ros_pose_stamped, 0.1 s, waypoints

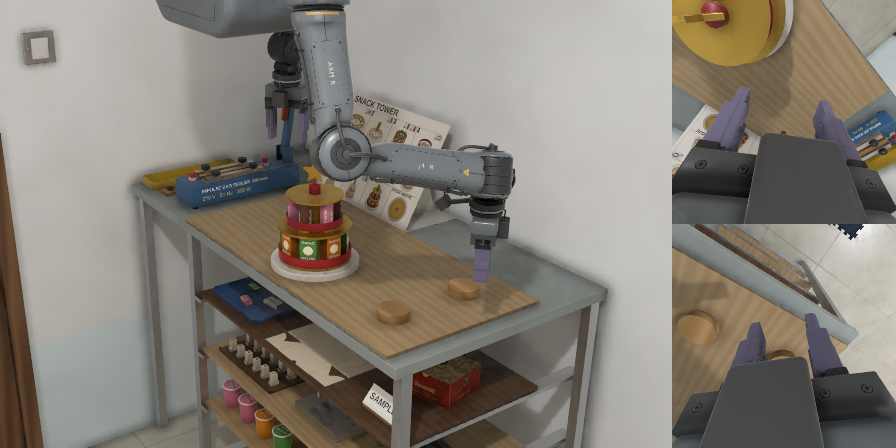R 333 -398 157, 0 0 -100, -74 -68 0, 45. L 248 194 302, -1 0 -100, -52 85 0, 71. Base. Camera -851 -1588 935, 53 76 -38, 82 -57 1
right_pose: {position: {x: 0.3329, y: -0.3983, z: 0.1573}, orientation: {x: -0.916, y: 0.402, z: 0.001, w: 0.002}}
right_gripper: {position: 0.0449}
left_pose: {position: {x: 0.2483, y: 0.1942, z: 0.3016}, orientation: {x: 0.273, y: -0.962, z: 0.000, w: 0.003}}
left_gripper: {position: 0.0705}
base: {forward: 0.0000, left: 0.0000, turn_left: 0.000}

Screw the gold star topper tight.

right_pose: {position: {x: 0.3326, y: -0.3975, z: 0.1572}, orientation: {x: -0.917, y: 0.400, z: 0.000, w: 0.001}}
left_pose: {position: {x: 0.2473, y: 0.2572, z: 0.2930}, orientation: {x: 0.263, y: -0.965, z: 0.001, w: 0.001}}
base: {forward: 0.0000, left: -0.0004, turn_left: 0.000}
